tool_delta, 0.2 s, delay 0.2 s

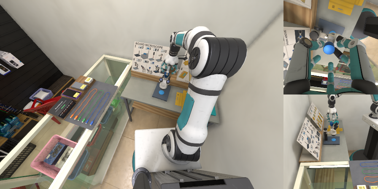R 221 531 610, 1 100 1, -84 2 -54, 66, tips 0 -41 146, 39 -12 146, 24 33 147, -24 33 146, -38 -12 147. Base. Camera 847, 0 82 57, 100 0 0

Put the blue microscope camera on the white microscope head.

R565529479500500500520t500491500i509496500m506509500r494508500l490497500
